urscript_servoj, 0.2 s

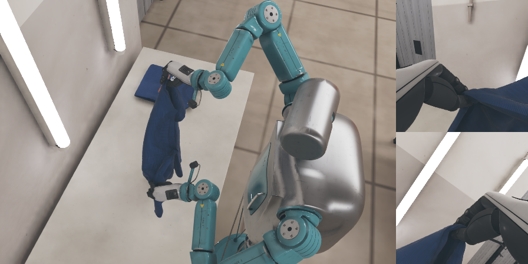R joints 141 34 -120 123 57 -91 117, 489 -205 786, 54 -17 -83, 70 -46 55, 0, tips 15 38 125, 22 50 126, 4 47 125. L joints 49 30 -75 122 -7 -90 130, 478 59 524, 56 -48 -68, -75 -64 -17, 0, tips 16 -39 125, 22 -50 126, 4 -47 124. Torso joints 660. Base. Camera 270 615 1726, 6 -56 -83, -98 -17 4
servoj([2.4592, 0.5873, -2.0963, 2.1520, 1.0016, -1.5963, 2.0467]) # right
rq_move(255) # right
set_thumb([0.015, 0.038, 0.125]) # right
set_index([0.022, 0.050, 0.126]) # right
set_middle([0.004, 0.047, 0.125]) # right
servoj([0.8591, 0.5175, -1.3127, 2.1334, -0.1309, -1.5782, 2.2700]) # left
rq_move(255) # left
set_thumb([0.016, -0.039, 0.125]) # left
set_index([0.022, -0.050, 0.126]) # left
set_middle([0.004, -0.047, 0.124]) # left
set_torso([0.660])
set_base([0.000, 0.000, 0.0000])

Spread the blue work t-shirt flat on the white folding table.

servoj([2.4642, 0.7050, -2.1303, 2.2429, 0.8950, -1.5191, 2.0140]) # right
set_thumb([0.020, 0.078, 0.102]) # right
set_index([0.018, 0.022, 0.110]) # right
set_middle([0.006, 0.034, 0.118]) # right
servoj([0.9417, 0.6017, -1.2804, 2.2157, -0.0052, -1.5811, 2.1318]) # left
set_thumb([0.020, -0.080, 0.103]) # left
set_index([0.017, -0.022, 0.111]) # left
set_middle([0.005, -0.037, 0.118]) # left
